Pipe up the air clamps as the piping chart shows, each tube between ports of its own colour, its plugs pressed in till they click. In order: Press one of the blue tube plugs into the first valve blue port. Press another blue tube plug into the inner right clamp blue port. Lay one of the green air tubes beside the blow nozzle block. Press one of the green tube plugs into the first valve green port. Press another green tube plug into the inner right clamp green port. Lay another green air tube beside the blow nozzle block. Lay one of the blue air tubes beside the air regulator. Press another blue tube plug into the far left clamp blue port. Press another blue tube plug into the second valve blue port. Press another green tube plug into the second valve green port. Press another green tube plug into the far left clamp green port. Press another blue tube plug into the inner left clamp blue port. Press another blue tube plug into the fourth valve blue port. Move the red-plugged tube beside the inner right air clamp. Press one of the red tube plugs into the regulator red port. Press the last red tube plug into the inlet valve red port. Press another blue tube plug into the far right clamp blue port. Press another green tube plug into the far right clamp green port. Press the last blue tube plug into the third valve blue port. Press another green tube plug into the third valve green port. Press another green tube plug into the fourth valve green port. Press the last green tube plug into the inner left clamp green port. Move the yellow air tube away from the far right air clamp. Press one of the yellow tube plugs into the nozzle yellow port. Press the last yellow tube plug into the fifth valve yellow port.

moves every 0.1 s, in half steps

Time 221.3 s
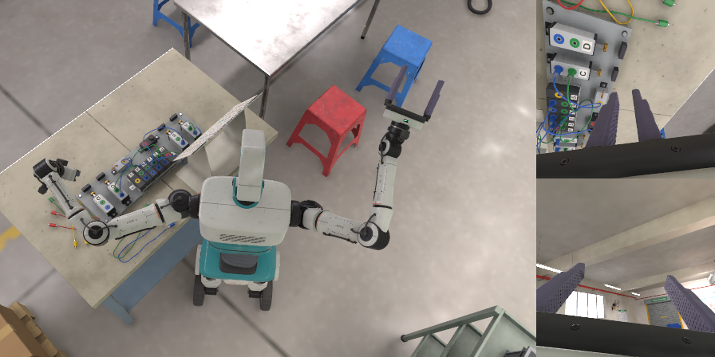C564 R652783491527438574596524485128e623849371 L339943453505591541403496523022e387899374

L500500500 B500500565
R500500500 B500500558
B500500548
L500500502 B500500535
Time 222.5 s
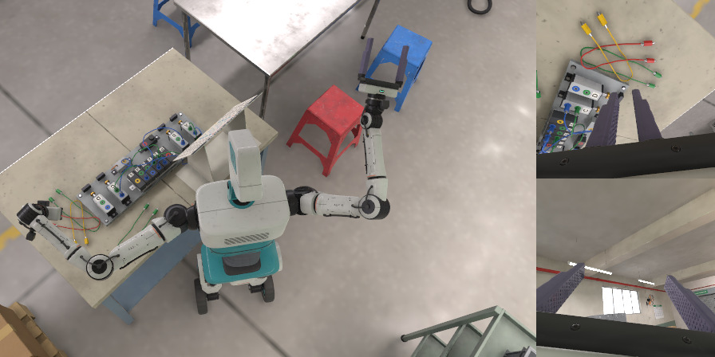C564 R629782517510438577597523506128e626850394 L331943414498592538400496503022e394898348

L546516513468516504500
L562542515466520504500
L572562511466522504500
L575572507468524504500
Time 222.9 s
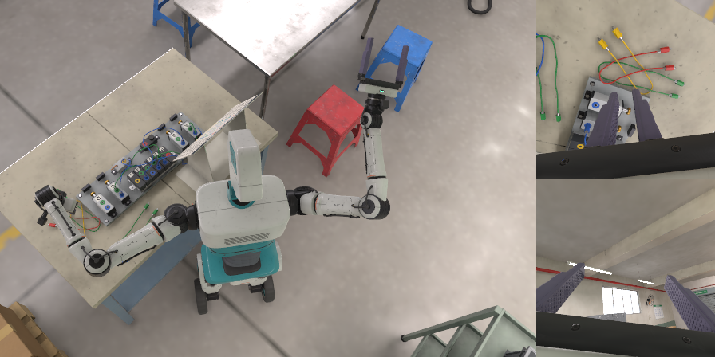C564 R629782517510438578597524506128e626850394 L344951417498599514402495519022e392895350

L575576505470526504500
L569574506474526501500
L545572505480522500500
L520568502486518500500
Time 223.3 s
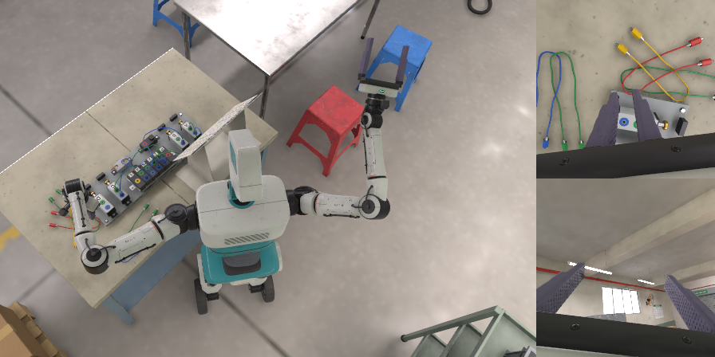C564 R629783518510438578597524506128e626850394 L358967418496600495407499537022e390893353

L506556499494510499500e490506515
L500542500e495510507
L498522500
hold
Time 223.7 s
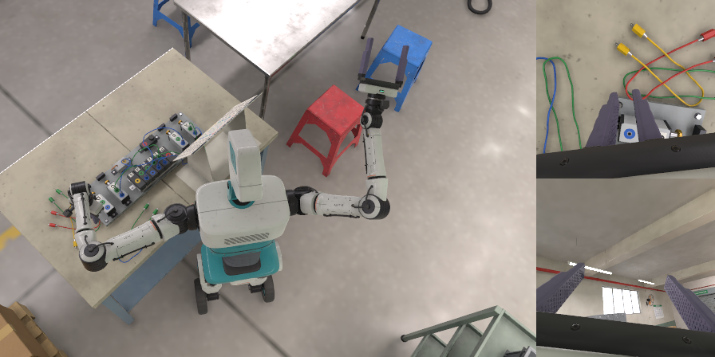C564 R629782517510438578597523506128e626850394 L358977418497600492409500541022e389894355

L500500500
hold
L500504500500502500500
L500526500500510500500
L500552502500520500500
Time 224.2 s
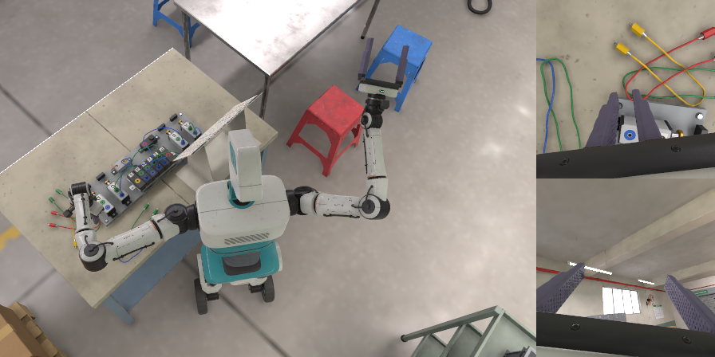C564 R629782517510438578597524506128e626850394 L358979418496600492410500544022e389894356

L500560500500524500500
L500558500500522500500
L500550500500518500500
L500542502500516500500
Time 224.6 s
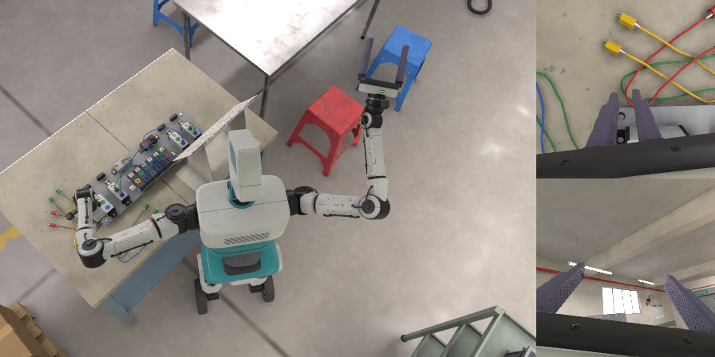C564 R629782517510438578597524506128e626850394 L358992418495600492419501558022e387894359

L500532500
L500522500
L500514500
L500508500
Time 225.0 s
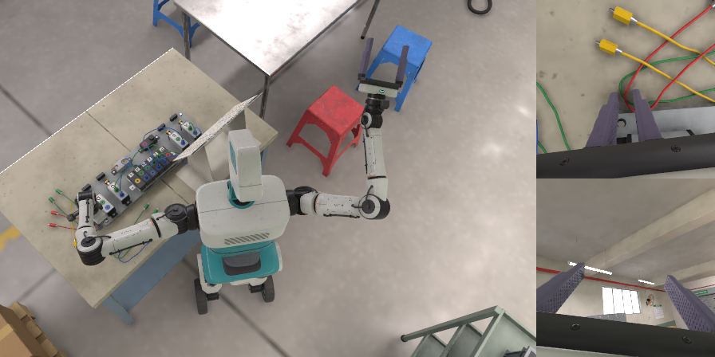C564 R629782517510438578597524506128e626850394 L358997418495600493421500561022e386895361

hold
hold
L500500500
hold
L500500500500500500496
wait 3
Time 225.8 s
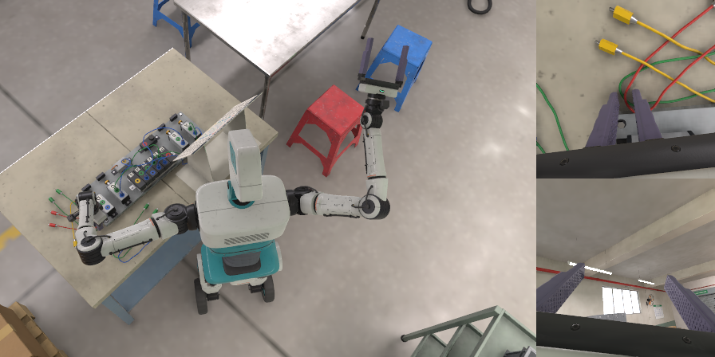C564 R629782517510438578597524506128e626850394 L358998418495600493421500561018e386895361

L500500500500500500496
hold
L500500500500500500496
hold
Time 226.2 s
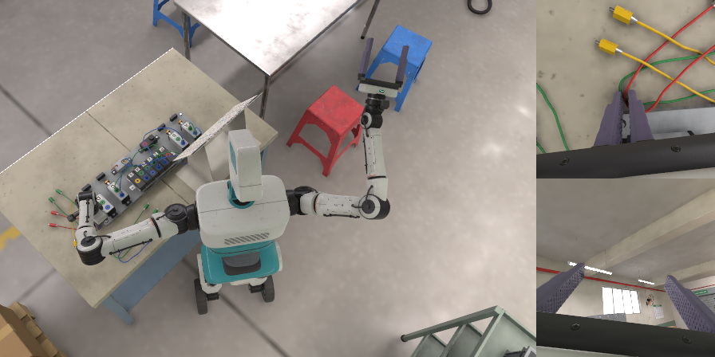C564 R629782517510438578597524506128e626850394 L358998418495600493421500561010e386895361

L500500500500500500497
hold
L500500500500500500497
hold
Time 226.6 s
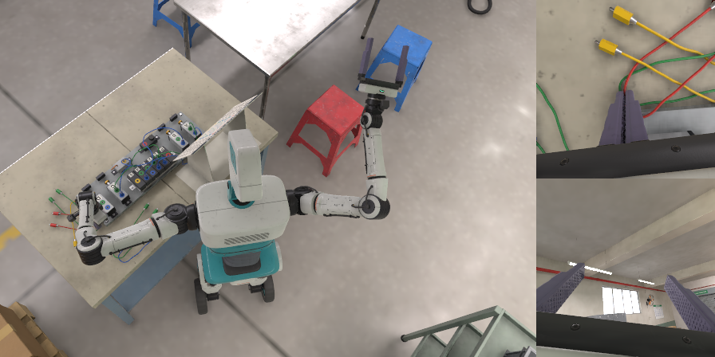C564 R629782517510438578597524506128e626850394 L358998418495600493421500561002e386895361

hold
hold
L498492500500504500500
L492454499497518504506
L484410498493532509500e513494476
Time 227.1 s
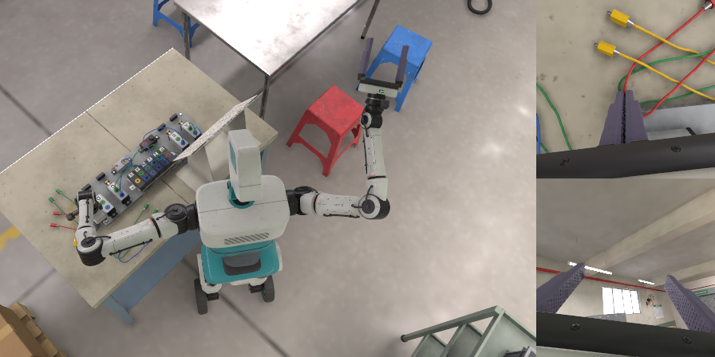C564 R629782518510438578597523506128e626850394 L357994418493599492425500566002e386894360

L480390498491540509500e515496474
L478388499489544509500e512494480
L475388497489548511500e513492478
L472386499492552513500e512492482
